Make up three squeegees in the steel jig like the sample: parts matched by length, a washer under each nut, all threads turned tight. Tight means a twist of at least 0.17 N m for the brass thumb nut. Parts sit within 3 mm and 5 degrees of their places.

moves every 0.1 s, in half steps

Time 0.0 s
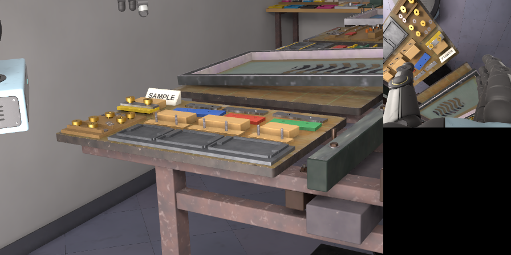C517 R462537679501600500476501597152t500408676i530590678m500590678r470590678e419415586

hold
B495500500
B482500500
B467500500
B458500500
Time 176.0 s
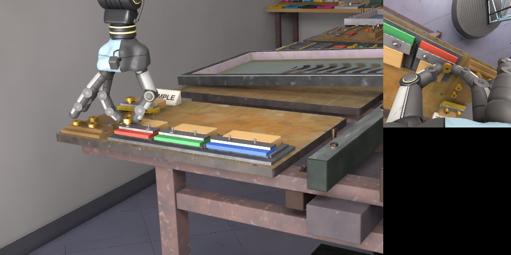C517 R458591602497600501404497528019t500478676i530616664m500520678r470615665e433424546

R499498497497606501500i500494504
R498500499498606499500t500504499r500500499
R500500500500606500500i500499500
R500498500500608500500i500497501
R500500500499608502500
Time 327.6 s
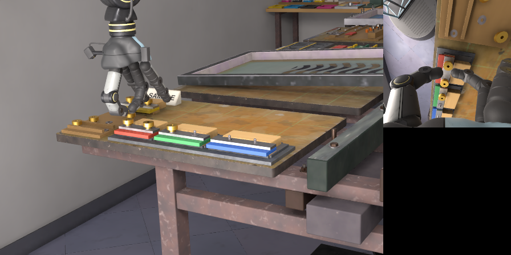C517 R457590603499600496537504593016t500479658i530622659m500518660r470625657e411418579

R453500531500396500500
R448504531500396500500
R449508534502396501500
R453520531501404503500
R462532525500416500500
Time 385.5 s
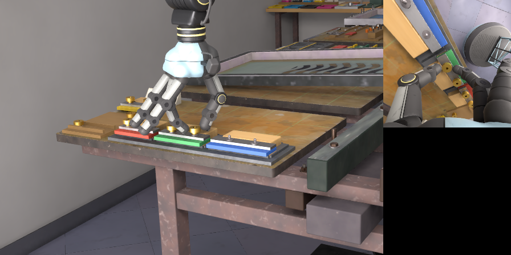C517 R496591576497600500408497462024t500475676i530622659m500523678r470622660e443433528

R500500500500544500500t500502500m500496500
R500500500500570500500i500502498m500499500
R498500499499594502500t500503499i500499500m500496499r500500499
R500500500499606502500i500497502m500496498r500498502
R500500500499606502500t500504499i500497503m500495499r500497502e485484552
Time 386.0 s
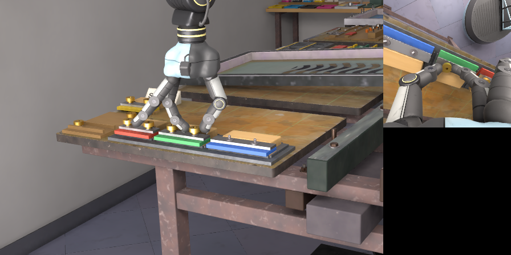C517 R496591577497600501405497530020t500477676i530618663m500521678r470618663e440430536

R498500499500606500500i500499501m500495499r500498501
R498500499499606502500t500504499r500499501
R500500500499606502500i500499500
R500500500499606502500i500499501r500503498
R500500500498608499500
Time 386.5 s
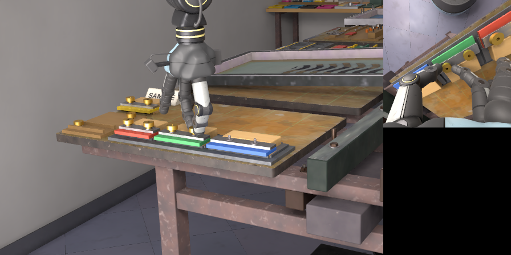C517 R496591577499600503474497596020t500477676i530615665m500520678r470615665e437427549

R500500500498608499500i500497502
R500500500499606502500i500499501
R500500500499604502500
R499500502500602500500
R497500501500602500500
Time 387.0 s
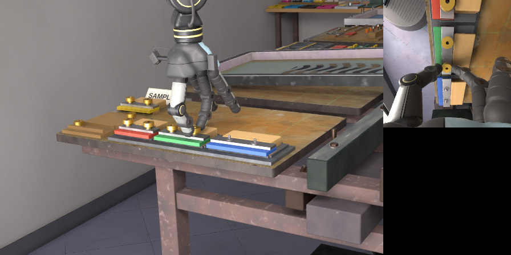C517 R496591577502600502566497575020t500477676i530614666m500520678r470615665e433425562

R498500499500602500500
R500500500499602502500
R500500500499602502500
R500500500500602500500
R500500500498602499500
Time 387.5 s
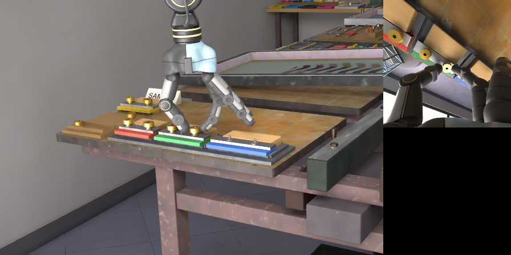C517 R496591577502600501599498489020t500477676i530614666m500520678r470615665e430426574

R500500500498602499500
R500500500500602500500
R500500500500602500500e488516560
R500500500499602502500
R501500503499600502500
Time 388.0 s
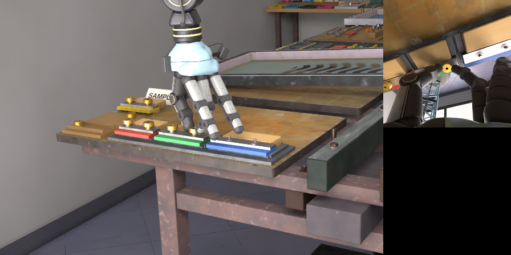C517 R496591577501600498548498412020t500477676i530614666m500521678r470615665e427429590

R500500500500600500500
R500500500498602499500
R500500500498602499500
R502500501500602500500
R501500498500602500500
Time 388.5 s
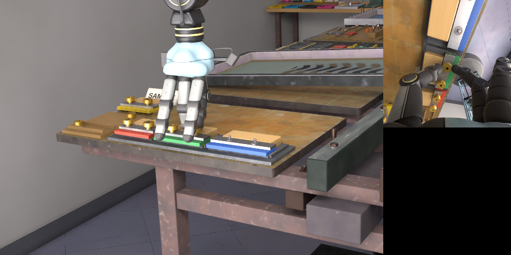C517 R496591577499600498456498410020t500477676i530614666m500521678r470615665e424435604

R500500500500600500500
R500500500500598500500e492534556
R501500498500594500500
R500500500500578500500
R500500500500556500500
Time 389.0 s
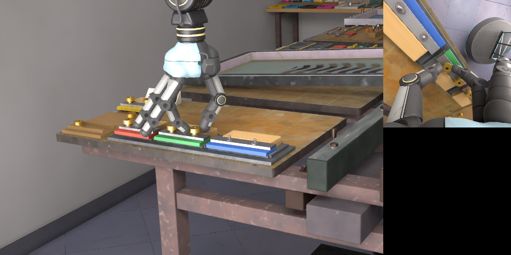C517 R496591577498600500403498475020t500477676i530614666m500521678r470615665e422443617

R499500497500528500500
hold
hold
R500500500
hold
R500500500500498500500t500502499m500496498
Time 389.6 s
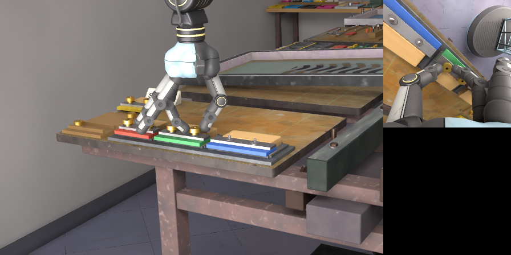C517 R496591577498600500401498487020t500477676i530614666m500521678r470615665e422444618

R500498500500492500500t500501500m500499500
R500498500500484500500t500499500i500501500m500501500
R500498500500470500500
R500498500500452500500t500499500m500501500
R498500499500428500500t500498500m500501500
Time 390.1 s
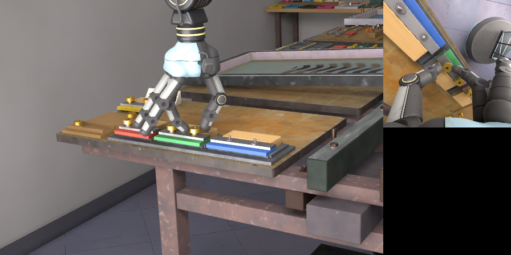C517 R496591577498600499406498465022t500476676i530614666m500522679r470615665e422442615

R499500497500410500500t500497500i500499501m500503500
R500500500500404500500
R500500500500402500500i500500501
R500500500500400500500i500504497r500504497
R500498500500398500500i500507495r500506495
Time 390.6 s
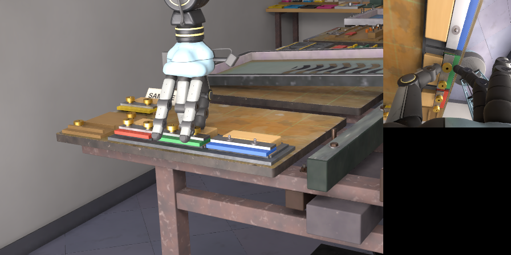C517 R496591577499600498468498405028t500474676i530613667m500525679r470616664e425434602

R500498500500398500500i500505496m500499500r500506495
R500500500500398500500i500505495r500505495e506480452
R500500500500398500500i500505496r500505496
R498500499500396500500i500505496r500504496
R498498499500396500500
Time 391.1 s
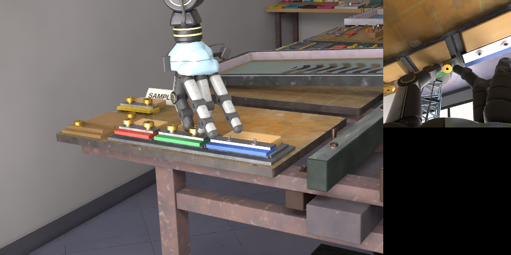C517 R496591577502600498560497420027t500473676i530619662m500524679r470621661e427429588

R499500497500398500500i500505496r500505496
R500500500502398501500r500503497
R500500500502398501500i500503497r500504496
R501500498500398500500r500502498
R500500500500398500500i500503497
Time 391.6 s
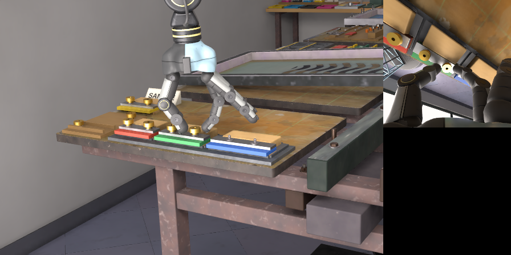C517 R496591577503600500600497504027t500473676i530622660m500524679r470624657e430426573

R500500500502398501500i500504496
R499500497502398501500
R499500497502396501500e512498455
R500500500501396498500
R499500502501398498500
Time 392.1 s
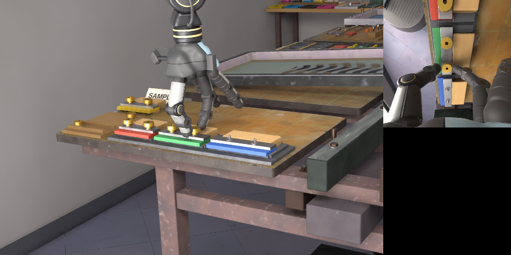C517 R496591577502600502554497584027t500473676i530622659m500524679r470625656e433425561

R500500500500398500500
R501500498500398500500
R500500500502398501500
R500500500502396501500
R501500498500394500500
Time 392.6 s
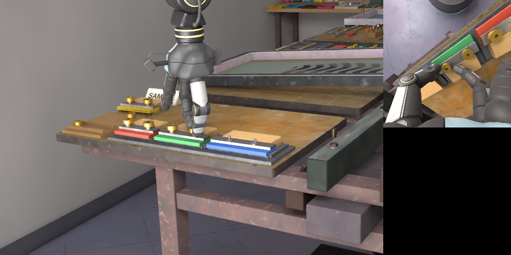C517 R496591577499600503461497592027t500473676i530622659m500524679r470625656e437427548

R502500501501392498500
R500500500501392498500
R501500498500392500500
R500500500500394500500
R499500502500404500500e511512466
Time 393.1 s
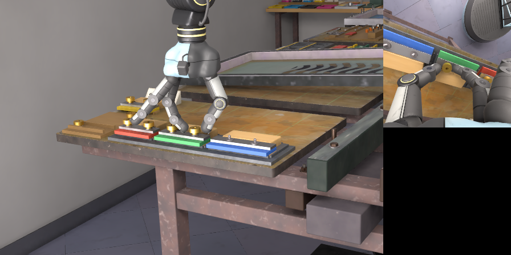C517 R496591576497600500401497516027t500473676i530622659m500524679r470625656e441430535

R500500500502424501500
R500500500502452501500
R500500500501480498500
hold
R497500501500502500500
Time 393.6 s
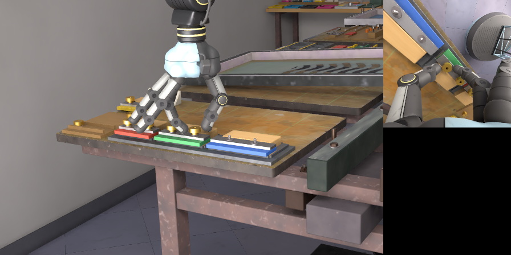C517 R496591577498600500403498476027t500473676i530622659m500524679r470625656e442431531

hold
R501500498
hold
hold
R500500500500506500500t500503500i500503497m500497500
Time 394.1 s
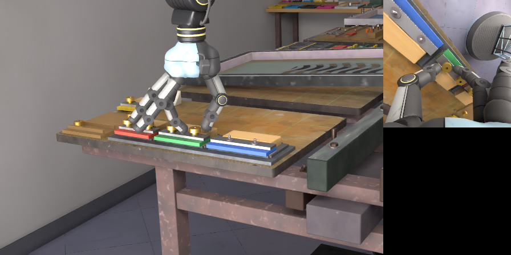C517 R496591576497600500403497477027t500473676i530622659m500524679r470625656e442432531

R500500500500514500500t500506500m500494500
R500500500500528500500
R500500500500544500500t500503499i500503497m500496499r500499501
R500500500500570500500t500503498i500500499m500494497r500494505
R500500500499594502500i500498502r500493506
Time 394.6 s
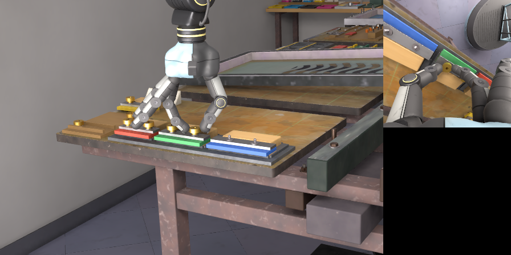C517 R496591576498600501401498513020t500477676i530620661m500520679r470624658e441430535

R500500500499606502500t500505499i500497502m500493498r500493506
R500500500499608502500i500498501r500492506
R498498499500608500500r500492506
R500500500500608500500
R500500500499606502500i500504497r500495503
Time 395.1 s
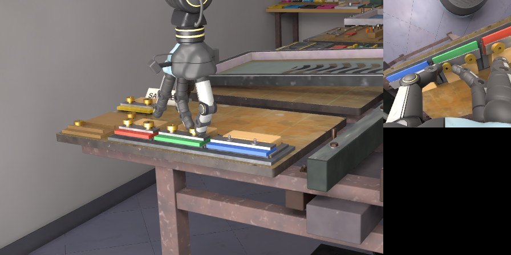C517 R496591576499600503457497590019t500477676i530611668m500520678r470612667e437427546

R500500500499604502500
R498500499498604499500
R498500499498604499500r500499501
R499500502500602500500e486496555
R500500500499602502500
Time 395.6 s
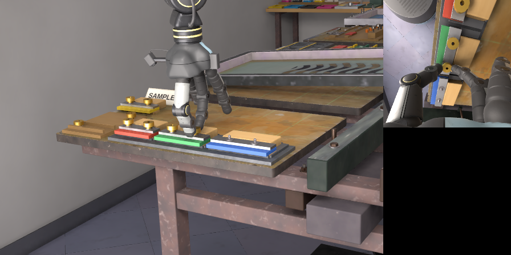C517 R496591576502600503551497586019t500477676i530612667m500520679r470609669e433425559

R499500502499602502500
R499500502500604500500
R500500500500604500500
R500500500500602500500
R500500500500602500500
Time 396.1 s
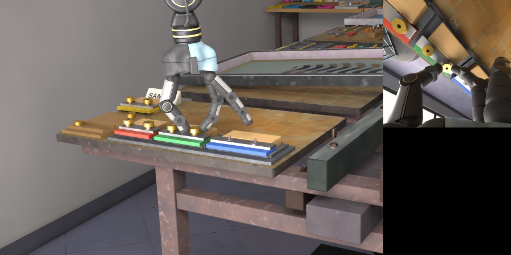C517 R496591577503600501600497507019t500477676i530613667m500520679r470608669e430426573

R500500500500602500500
R500500500499602502500
R500500500497602501500
R499500502498604499500
R499500502498604499500
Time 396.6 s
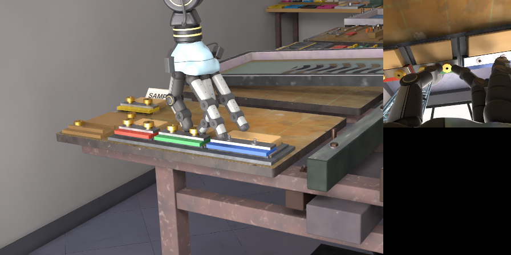C517 R496591577502600498563498422019t500477676i530613667m500520679r470608669e427429587

R500500500500602500500
R502500501500602500500e489522559
R500500500500602500500
R500500500500604500500
R501500498500604500500
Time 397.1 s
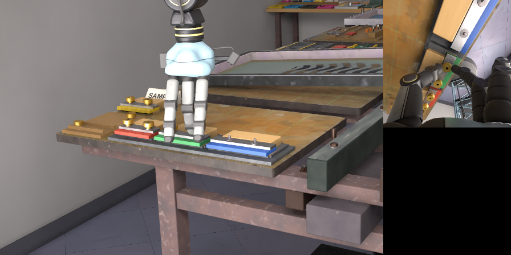C517 R496591577499600498472498404019t500477676i530613667m500520679r470608669e424434602

R500500500500602500500
R500500500500600500500
R500500500500600500500e491536558
R500500500499592502500
R500500500499574502500
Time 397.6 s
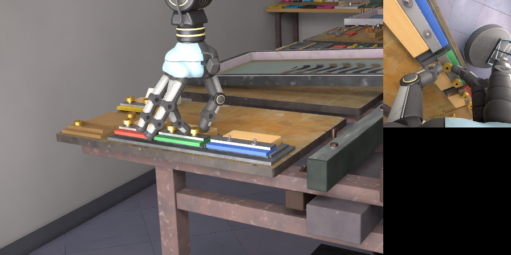C517 R496591577497600500406497465019t500477676i530613667m500520679r470608669e422443616

R501500498500550500500
hold
R498500499500504500500
R500500500
hold
R500500500500498500500t500503499i500502499m500496499
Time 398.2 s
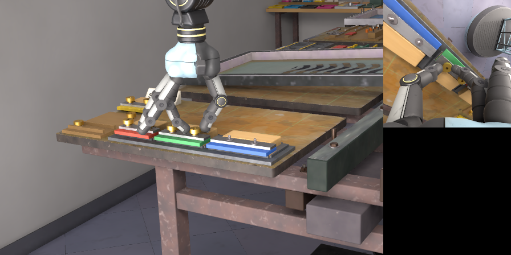C517 R496591577497600500401497487019t500477676i530613667m500520679r470608669e422445619

R500500500500492500500t500501500i500501500m500499500
R500498500500482500500t500499500m500501500
R500498500500468500500
R498500499498446499500t500498500m500501500
R498500499500422500500m500501500
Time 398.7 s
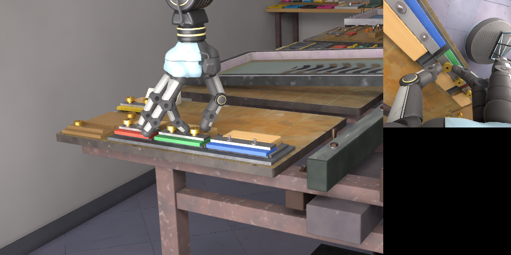C517 R496591577498600499407497463022t500476677i530612668m500522679r470608669e422442615

R501500498500408500500t500496500m500504500
R501500498500402500500t500496500
R500500500500400500500i500502498r500502499
R497498501500400500500t500500499i500507494m500500499r500509494
R500498500500398500500i500510492r500512491
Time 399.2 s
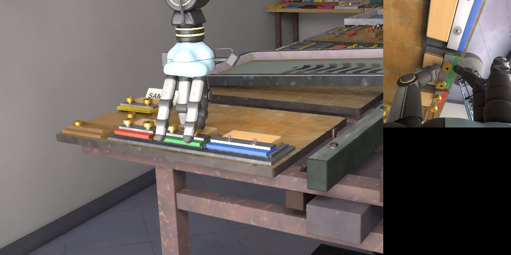C517 R496591577499600497472497404030t500472677i530611668m500525679r470612668e424434602

R500500500500396500500i500511491r500511492
R500500500500396500500t500501500i500508494r500508493e508480449
R500498500502398501500i500505496
R500498500502398501500i500505496r500503497
R501500498500396500500i500505496r500505496
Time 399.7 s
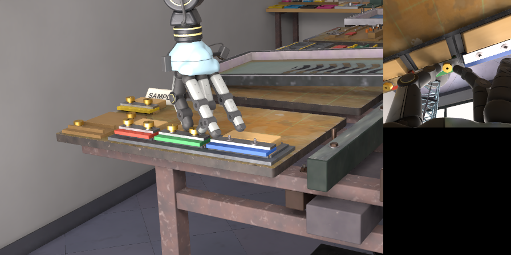C517 R496591577501600498564498423027t500474676i530621660m500524678r470621661e427429587

R499500497500396500500
R498500499500396500500r500503497
R498500499502398501500
R500500500502398501500
R500500500502402501500
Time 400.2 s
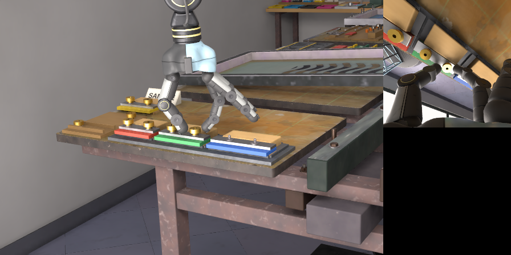C517 R496591577502600500600498509027t500474676i530624657m500524678r470625657e430426573

R500500500500420500500
R501500498500444500500
R500500500502472501500
Re500500500
hold
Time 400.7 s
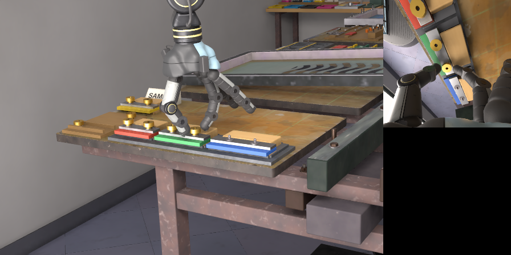C517 R496591576502600502586498551027t500474676i530624657m500524678r470625657e432425566

hold
hold
R498500499500506500500t500501500m500499500
R499498502498514499500t500505500m500496500
R499498502498524499500m500495500
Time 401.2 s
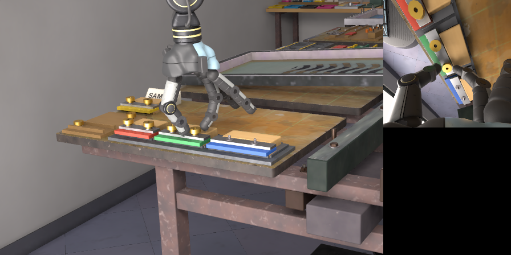C517 R496591577502600501588498547025t500475676i530624657m500523678r470625657e431425568

R500500500500534500500t500505500m500495500
R500502500500548500500t500501500m500495500
R501500498500560500500t500507497i500498502m500489496r500497502
R500500500500564500500t500515494i500494505m500478490r500493506
R500500500500564500500t500522490i500493506m500469484r500493506
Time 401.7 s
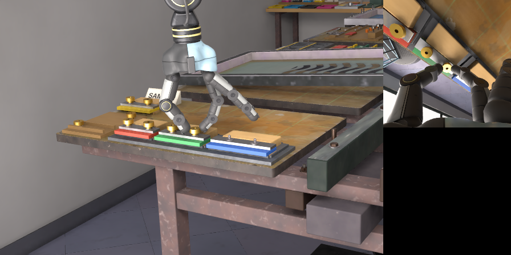C517 R496591577502600500600498502017t500478676i530622659m500519678r470622659e430426574

R500500500500564500500t500520491i500492506m500470485r500492506
R500500500500564500500t500521492i500492506r500492506
R500502500500564500500t500518493i500492506m500475489r500492506
R497508501500564500500t500510497i500492505m500480491r500492505
R497508501498564499500t500510496i500492505m500479490r500492505
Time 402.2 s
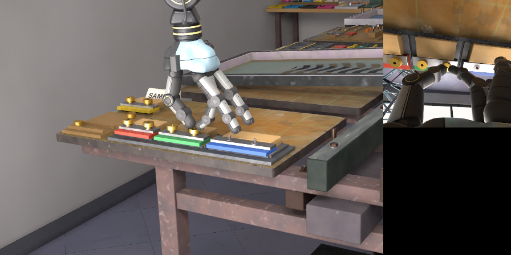C517 R496590577502600499583498445002t500487672i530610668m500513675r470610668e427427582

R497508501498564499500i500493504m500478489r500492505
R499508502500564500500t500511495i500492504m500476488r500492505
R499508502500564500500i500493504r500492504
R499508502499564502500i500493503
R499508502499564502500i500494503r500496502
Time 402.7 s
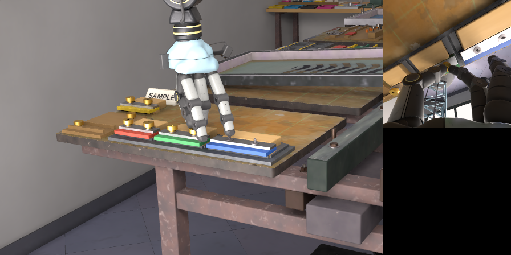C517 R496590576501600498537498407002t500488672i530599674m500513675r470598675e425430591

R499508502500564500500r500497501
R499508502500564500500
R499508502500566500500
R499508502500560500500e497522545
R501508503500538500500e500516533
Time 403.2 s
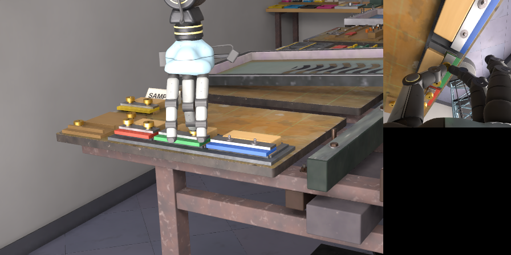C517 R496590576500600498479498402002t500488672i530595676m500513675r470595676e424433601

R501508503e504510515
Re505506504
hold
R501508503500504500500
R501508503500522500500
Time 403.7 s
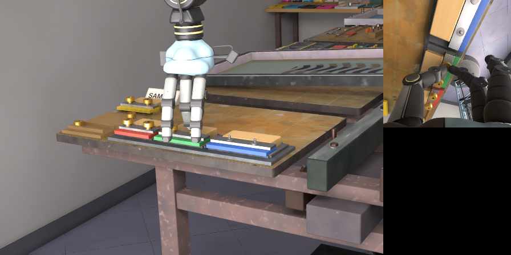C517 R496590576500600498472498404002t500488672i530595676m500513675r470595676e424434602

R501508503499542502500
R501508503499552502500
R501508503500552500500
R499508502500534500500
hold
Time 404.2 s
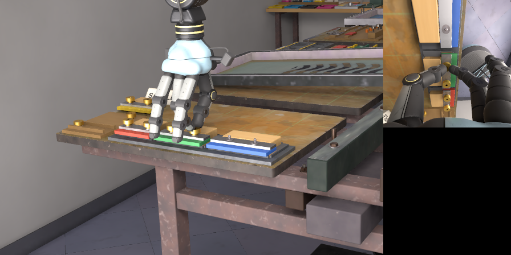C517 R496590576499600498439498421003t500487673i530595676m500514676r470595676e423437608

R501510503
hold
R500500500500500500500
hold
hold
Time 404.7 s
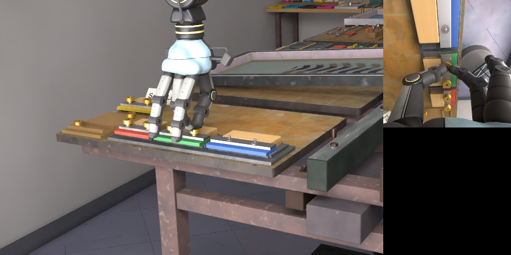C517 R496589576499600498438498421003t500487673i530595676m500513676r470595676e422437608

hold
R500500500
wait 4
R500504500t500509496i500503498m500479490r500504499
R501508503t500499499i500515492m500493496r500514493
R501510503500502500500t500488502i500517491m500508501r500526484
Rt500485503i500521487m500512502r500522485
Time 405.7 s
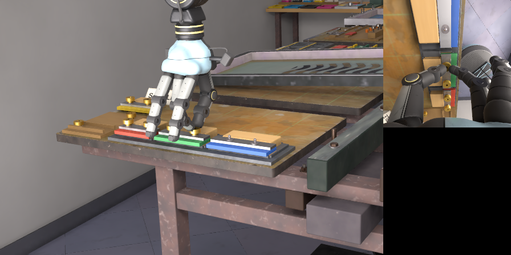C517 R496590577499600498438498421004t500486672i530607670m500514675r470609669e423437608

Rt500483504i500515489m500514503
Rt500481505i500510492r500506495
Rt500487503i500505495m500503501
Rt500498501i500505496
Rt500503500i500505496m500499500r500504496
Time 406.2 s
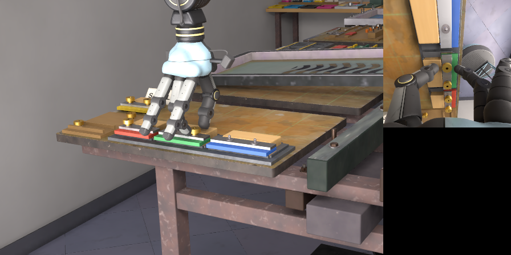C517 R496591577499600498438498422036t500468676i530620661m500527678r470622659e423438608

Ri500503497
R500494500i500503497
R498482499r500504496
R491474505500482500500
R482472511500452500500
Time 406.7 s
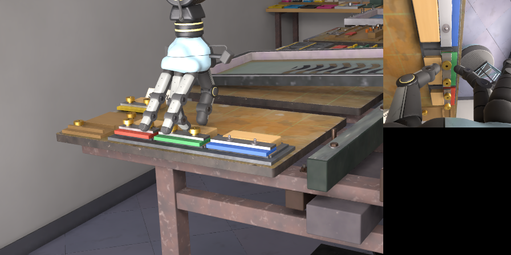C517 R495588577499600498442498419031t500471676i530624657m500526678r470621660e421435607

R475478517500424500500
R471488520500406500500
R468496521500398500500
R468500521500396500500
R471502520500406500500
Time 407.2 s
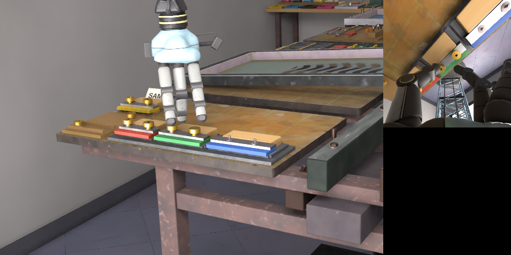C517 R488585582501600498523498403031t500472676i530624657m500526678r470622660e415426594

R472506518500424500500
R481506513499450502500
R491502505
R499500502500496500500
hold
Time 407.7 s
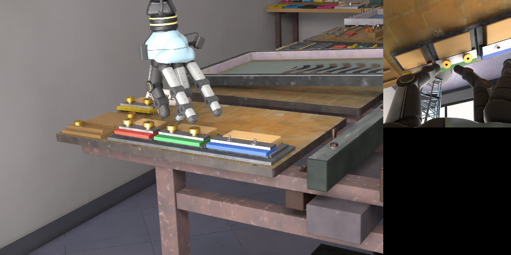C517 R484586585502600498559497419031t500472676i530624657m500526678r470622660e414423590

hold
hold
hold
R498510499
R498520499
R500524500
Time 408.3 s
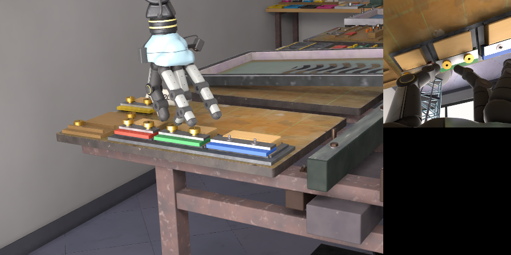C517 R483588585502600498558497419031t500472676i530624657m500526678r470622660e416424591

R500520500502502501500
R498512499
R501504498500500500500
R500500500
hold
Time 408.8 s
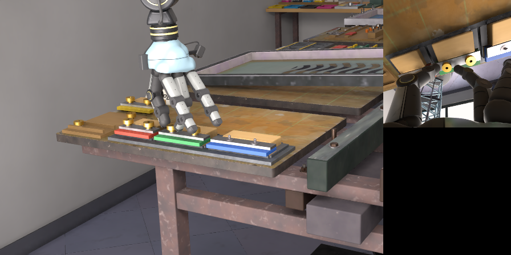C517 R483591585501600498558498419031t500472676i530624657m500526678r470622660e418426591

hold
hold
R500500500500502500500t500504500m500496500r500503497
R500500500500504500500t500508500m500493500
R500500500500506500500t500511500m500490500
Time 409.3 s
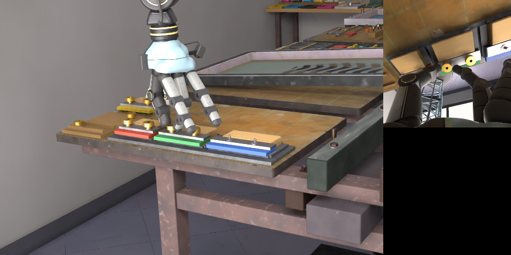C517 R483591585501600498556498417022t500476676i530624657m500522678r470621660e418426591

R500500500500508500500t500506500m500495500
R500500500500510500500t500504498m500494498
R501500498500516500500t500511495i500495504m500482492r500501499
R501500498500532500500t500519491i500493506m500471486r500497503
R500500500500548500500t500521491i500492506m500469485r500493505e490510531
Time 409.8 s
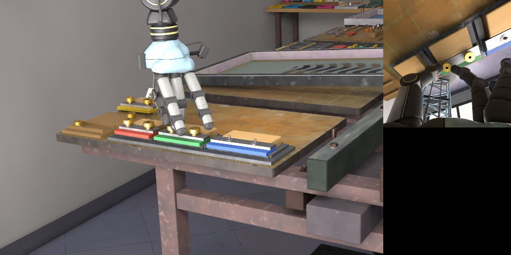C517 R483590585501600498539498408015t500479676i530619661m500517677r470618663e418426593

R500500500500556500500t500521491i500492506r500492506
R502506501500552500500t500515494i500492506m500480492r500493505
R501508503500534500500i500492505m500481491r500492505
Ri500492505m500480491
Rt500510496i500492505m500479490r500495503
